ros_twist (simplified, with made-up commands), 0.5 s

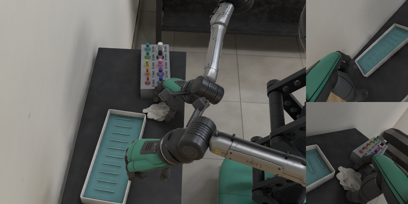R 459 104 30, 28 4 -96, 46 -88 10, 58, tips 15 10 125, 23 83 125, 6 83 125, -10 40 66, -22 39 59. L 464 401 156, 0 -1 -100, -98 21 0, 39, tips 15 -9 124, 15 -84 126, 7 -43 74, -10 -40 66, -21 -39 60. Base. Camera 385 897 960, 9 -65 -75, -99 -13 0

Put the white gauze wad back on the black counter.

right_twist: {linear: {x: -0.002, y: 0.007, z: 0.076}, angular: {x: 0.00, y: 0.00, z: 0.00}}
right_gripper: {position: 0.058}
right_thumb: {thumb_x: 0.000, thumb_y: 0.000, thumb_z: 0.000}
right_index: {index_x: 0.000, index_y: 0.000, index_z: 0.000}
right_middle: {middle_x: 0.000, middle_y: 0.000, middle_z: 0.000}
right_ring: {ring_x: 0.000, ring_y: 0.000, ring_z: 0.000}
right_little: {little_x: 0.000, little_y: 0.000, little_z: 0.000}
left_twist: {linear: {x: 0.000, y: 0.000, z: 0.000}, angular: {x: 0.00, y: 0.00, z: 0.00}}
left_gripper: {position: 0.039}
left_thumb: {thumb_x: 0.000, thumb_y: 0.000, thumb_z: 0.000}
left_index: {index_x: 0.000, index_y: 0.000, index_z: 0.000}
left_middle: {middle_x: 0.000, middle_y: 0.000, middle_z: 0.000}
left_ring: {ring_x: 0.000, ring_y: 0.000, ring_z: 0.000}
left_little: {little_x: 0.000, little_y: 0.000, little_z: 0.000}
cmd_vel: {linear: {x: 0.000, y: 0.000}, angular: {z: 0.000}}
